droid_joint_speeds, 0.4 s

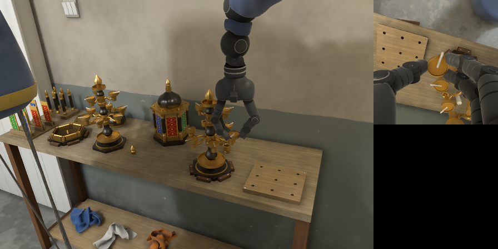R joints 90 54 -116 115 -67 -11 31, 626 -339 209, 1 -1 -100, -47 88 -1, 24, tips 0 -23 176, 15 23 177, -15 24 178. Torso joints 909. Camera -69 -799 643, 65 62 -44, 67 -74 -6

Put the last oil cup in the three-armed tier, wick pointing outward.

[0.10, -0.24, 0.13, 0.26, -0.20, 0.07, 0.52, 0.94, 0.000, 0.000, 0.000, 0.000, 0.000, 0.000, 0.000, 0.000, 0.000, 0.001]
